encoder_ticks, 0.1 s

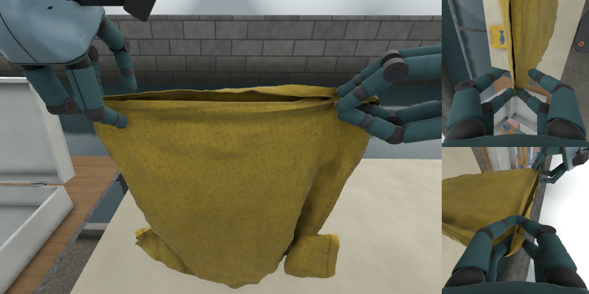R joints 126 85 -75 127 -46 56 171, 368 -146 534, 47 81 -34, 11 34 94, 0, tips 19 -3 131, 19 6 133, -19 8 134, -19 -6 132. L joints 145 40 -85 101 -66 106 -115, 389 139 530, 50 -1 -87, -87 1 -50, 40, tips 19 28 131, 19 -28 131, -19 -8 130, -19 9 130. Torso joints 692. Base. Head 0 32. Camera 143 3 614, 85 0 -52, 0 -100 0
3481,3016,1193,3488,1524,2689,3991,0,19,-3,131,19,6,133,-19,8,134,-19,-6,132,3698,2500,1079,3199,1293,3251,742,40,19,28,131,19,-28,131,-19,-8,130,-19,9,130,692,0,0,2048,2048,2407

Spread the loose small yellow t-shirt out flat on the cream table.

3482,3024,1195,3489,1529,2693,3986,0,19,18,117,19,-30,107,-19,-31,107,-19,30,107,3700,2496,1081,3200,1296,3253,746,40,19,28,131,19,-28,131,-19,2,125,-19,-3,124,692,-7,-20,2048,2048,2407
